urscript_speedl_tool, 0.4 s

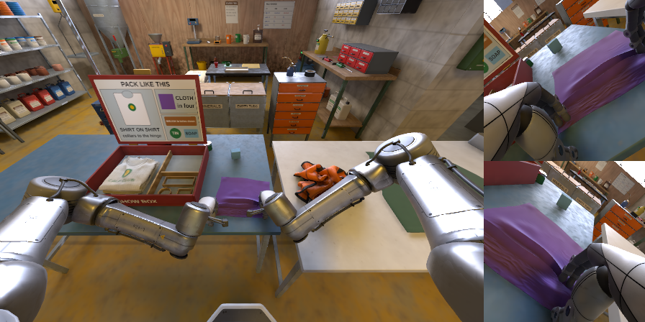R 94 630 374, 0 100 1, 0 -1 100, 41, tips 14 22 134, 25 80 135, 7 79 135, -11 79 131. L -120 629 343, 0 100 2, 0 2 -100, 41, tips 14 -22 134, 25 -79 136, 7 -79 135, -12 -80 131. Base. Head 0 42. Camera 649, 0 67 74, 100 0 0

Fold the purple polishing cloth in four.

speedl(in_tool([0.001, -0.010, -0.002, 0.00, 0.00, 0.00]), a=5) # right
rq_move(154) # right
set_thumb([0.000, 0.000, 0.000]) # right
set_index([0.000, 0.000, 0.000]) # right
set_middle([0.000, 0.000, 0.000]) # right
set_ring([0.000, 0.000, 0.000]) # right
speedl(in_tool([0.000, 0.010, 0.001, 0.00, 0.00, 0.00]), a=5) # left
rq_move(154) # left
set_thumb([0.000, 0.000, 0.000]) # left
set_index([0.000, 0.000, 0.000]) # left
set_middle([0.000, 0.000, 0.000]) # left
set_ring([0.000, 0.000, 0.000]) # left
set_base([0.000, 0.000, 0.000])
set_head([0.00, 0.00])
